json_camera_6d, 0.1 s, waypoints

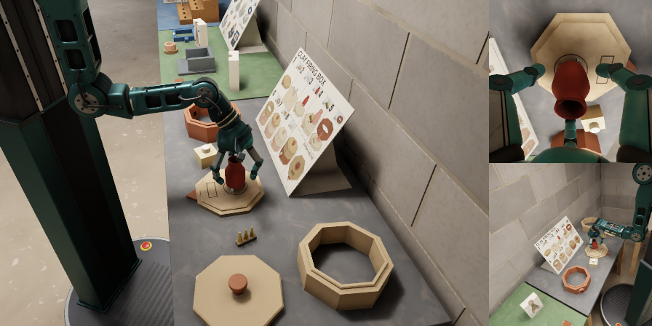R -25 23 1014, 1 77 64, -95 -20 25, 84, tips 0 -50 153, 43 25 152, -44 25 152. Base. Camera 725, -1 -78 -62
{"arm": {"position": [-0.025, 0.023, 1.014], "rotation": [-0.318, 0.605, -0.730, -0.948, -0.195, 0.252], "gripper": 0.084, "thumb": [0.000, -0.050, 0.153], "index": [0.043, 0.025, 0.152], "middle": [-0.044, 0.025, 0.152]}, "base": [0.000, 0.000, 0.000]}

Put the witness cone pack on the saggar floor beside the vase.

{"arm": {"position": [-0.027, -0.023, 0.967], "rotation": [-0.454, 0.571, -0.684, -0.891, -0.279, 0.358], "gripper": 0.051, "thumb": [0.000, -0.034, 0.153], "index": [0.028, 0.016, 0.152], "middle": [-0.028, 0.016, 0.153]}, "base": [0.000, 0.000, 0.001]}
